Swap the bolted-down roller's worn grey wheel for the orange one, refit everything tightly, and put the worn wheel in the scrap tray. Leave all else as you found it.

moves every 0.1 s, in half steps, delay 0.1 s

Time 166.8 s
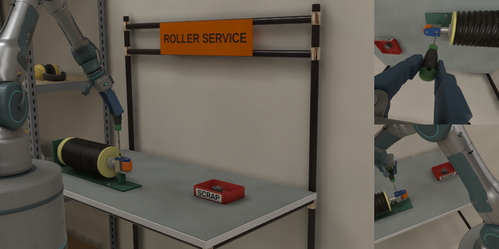C510 R429568723538590521453499588031e388456631

hold
hold
R500498497
R500490497502502503500
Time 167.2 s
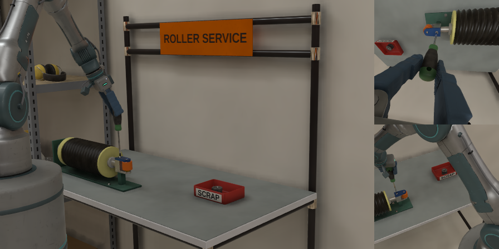C510 R429568723539590521454499589031e388457632

R500474497502500503500
R500458497501496502500
R511444492498492504500
R529460478494486509500
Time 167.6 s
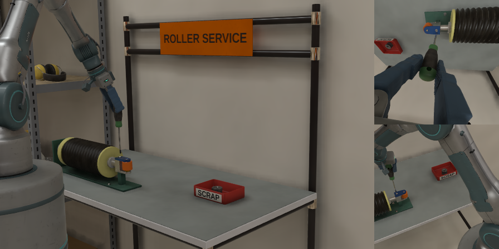C510 R429563723537590522452498588031e388455629

R561490472488472517500
R586512465481460524500
R602530459474450529500
R600540457469442528500
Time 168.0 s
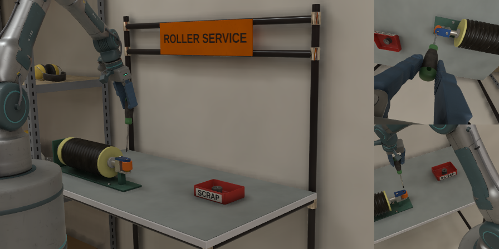C510 R443562717519596519434499575031e396455626

R590550460465438526500
R577554462461438524500
R561560462459440518500
R549564458457440512500
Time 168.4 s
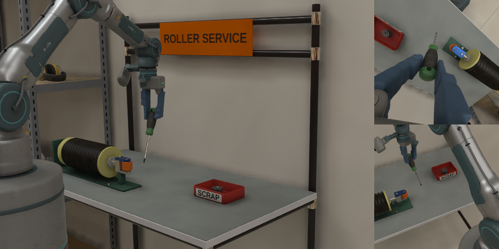C510 R461573709496600495408498539031e415469636

R537568452455438506500
R526572445452438503500
R515576434453438498500
R508578424454440492500
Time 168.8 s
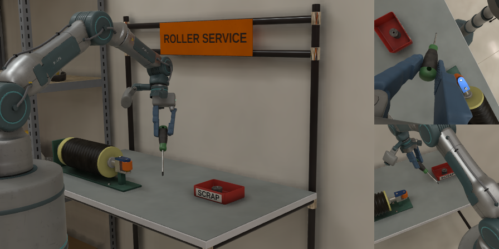C510 R469589699500593462400498496031e423489647

R503578418459442488500
R500578417462448486500
R499574428470458487500
R498568441479468488500
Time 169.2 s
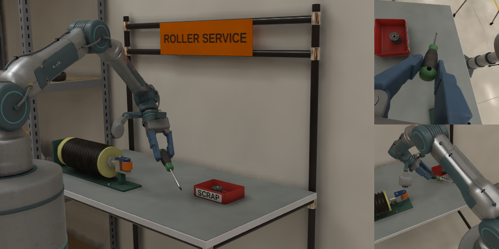C510 R471606682525577442409499459031e420496653

R498562461487480492500
R498558477494490495500
R497552492499496498500
R496548501
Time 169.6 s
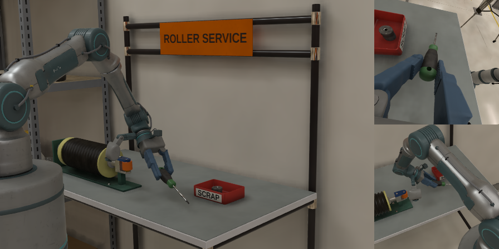C510 R471619675537570439415499448031e419502657

R495546504
R495544504
R494540505
R494534502
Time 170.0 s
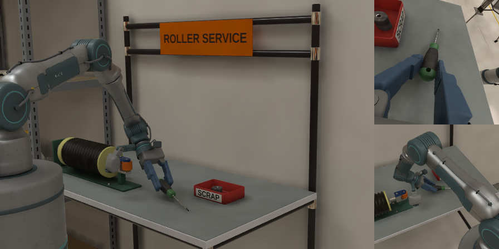C510 R471629676537570439415499447031e419510659

R497524500
R499514498
R499506498
hold
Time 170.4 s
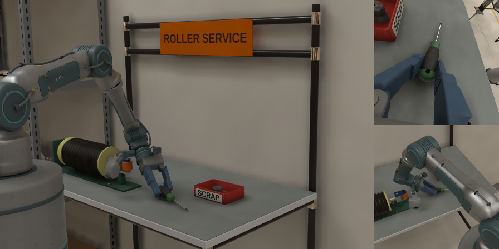C510 R470634677537570439415499447031e419515661

hold
hold
R499500498501500502519
hold
hold
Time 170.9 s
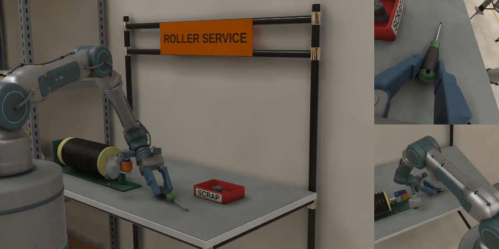C510 R470634677537570439415499447031e419515661

hold
hold
hold
R498496497
